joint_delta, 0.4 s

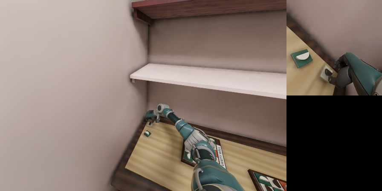R joints 33 52 -20 58 76 -55 -59, 606 -490 57, 13 -19 -97, 84 55 0, 16, tips 15 25 125, 15 69 126, 6 43 74, -10 40 66, -21 39 60. Torso joints 765. Base. Camera 128 -60 692, 70 -52 -49, -60 -80 0

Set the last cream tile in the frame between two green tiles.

R497498501497501504496499t500500500i500500500m500500500l500500500 B500500500
